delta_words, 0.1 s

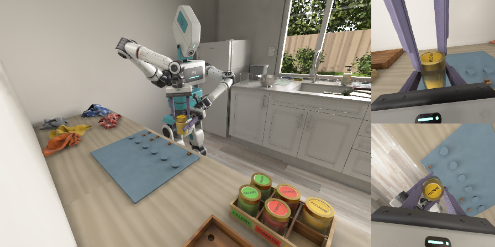R -47 346 849, 1 100 -1, -100 1 3, 67. L -62 399 831, -64 27 -72, -75 -1 66, 70. Base. Camera 1419, -3 42 91, 100 7 0

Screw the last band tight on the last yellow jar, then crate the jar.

R up 1 cw 24 close 6 L right 0 tipaway 0 close 10 B500500500
